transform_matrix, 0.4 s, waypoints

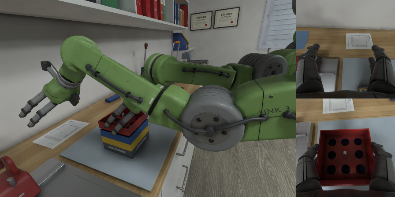R 532 222 126, 63 18 -76, 28 -96 0, 126, tips 18 -72 146, 18 70 148, -18 75 143, -18 -76 142. L 655 407 209, 72 26 -64, 34 -94 0, 126, tips 18 74 147, 18 -74 147, -18 -74 147, -18 74 147. Base. Camera 123 484 389, 66 -65 -37, -72 -69 -7
right matrix: 0.727 0.278 0.628 0.532 0.211 -0.961 0.181 0.222 0.654 0.001 -0.757 0.126; gripper: 0.126; thumb: 0.018 -0.072 0.146; index: 0.018 0.070 0.148; middle: -0.018 0.075 0.143; ring: -0.018 -0.076 0.142
left matrix: 0.606 0.342 0.718 0.655 0.217 -0.940 0.264 0.407 0.765 -0.004 -0.644 0.209; gripper: 0.126; thumb: 0.018 0.074 0.147; index: 0.018 -0.074 0.147; middle: -0.018 -0.074 0.147; ring: -0.018 0.074 0.147
base: 0.000 0.000 0.000

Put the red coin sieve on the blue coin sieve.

right matrix: 0.726 0.279 0.628 0.532 0.211 -0.960 0.181 0.222 0.654 0.001 -0.756 0.116; gripper: 0.111; thumb: 0.019 -0.037 0.151; index: 0.018 0.016 0.150; middle: -0.018 0.050 0.150; ring: -0.018 -0.044 0.150
